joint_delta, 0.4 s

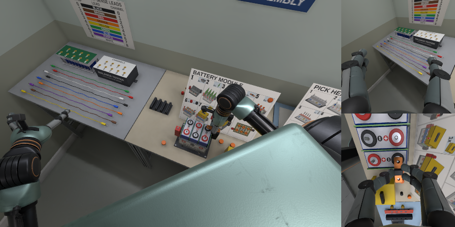R joints -18 37 126 36 -102 66, 321 -334 159, 0 0 -100, 72 -70 0, 13, tips 0 -15 145, 12 14 146, -12 15 146. L joints -13 17 135 0 -55 92, 530 282 349, 93 4 -37, -5 -97 -25, 126, tips 0 75 145, 12 -74 147, -12 -74 147. Torso joints 935. Base. Camera 114 -27 801, 47 -20 -86, -39 -92 0

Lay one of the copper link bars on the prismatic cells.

R497481486480507483487t500506498i500495498m500494498 B500500500
